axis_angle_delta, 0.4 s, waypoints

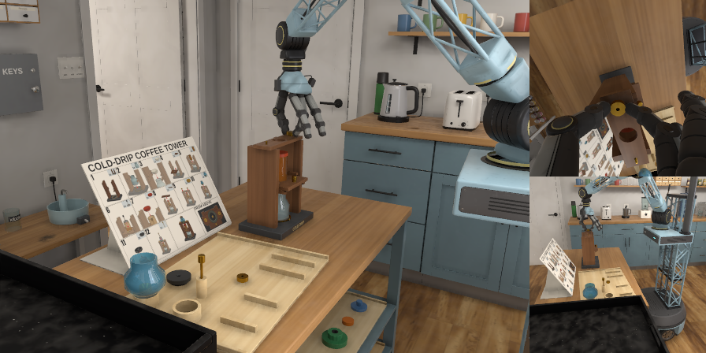R 691 -75 1096, -1 1 -100, -92 39 2, 23, tips 0 -24 176, 30 105 171, 0 22 179, -30 105 171. Camera 104 1268 1358, 43 -86 -28, -89 -45 1

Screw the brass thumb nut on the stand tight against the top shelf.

position: 0.0 0.0 0.0; rotation: 0.00 -0.01 -1.00 8.0; gripper: 0.8; thumb: 0.0 0.4 -0.1; index: 0.0 0.0 0.0; middle: 0.0 -0.8 -0.3; ring: 0.0 0.1 0.0
